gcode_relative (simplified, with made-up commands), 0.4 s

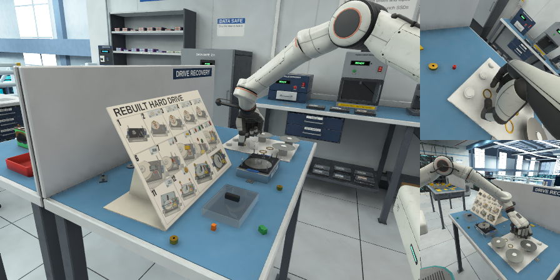R 701 -459 6, 0 -2 -100, 17 -98 2, 21, tips 23 37 154, 24 96 156, 9 62 105, -14 57 94, -31 56 85. Base. Camera 340 571 369, 44 -85 -31, -88 -47 4

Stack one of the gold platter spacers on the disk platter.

G91 G1 X0.0 Y0.3 Z-8.3 A-0.1 B-0.3 C-0.1 S20.0
M100 (thumb) 0.5 0.1 1.2
